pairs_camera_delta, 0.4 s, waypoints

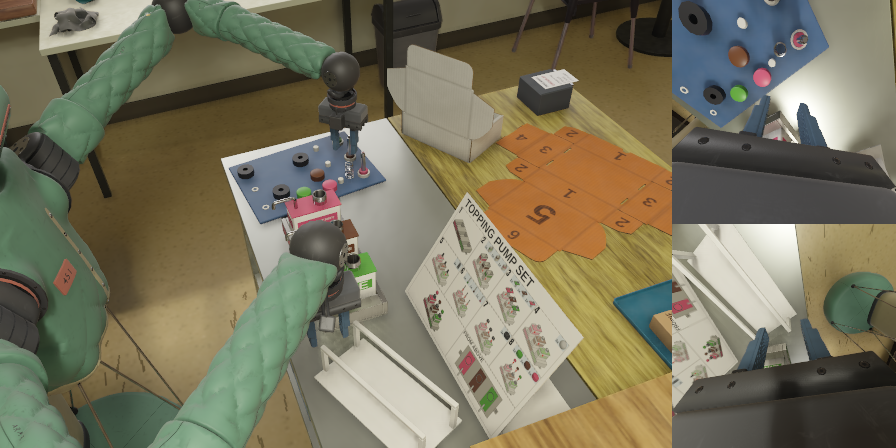R -13 191 1096, 6 73 68, -95 26 -20, 46. L 23 -194 1584, 6 74 67, 90 25 -35, 39. Camera 1082, -6 -73 -68

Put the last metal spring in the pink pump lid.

R: position x=+0 y=+0 z=+0 rotation rx=-0.1 ry=+0.0 rz=+0.0 | L: position x=+9 y=-1 z=+84 rotation rx=+0.3 ry=+2.4 rz=+2.1
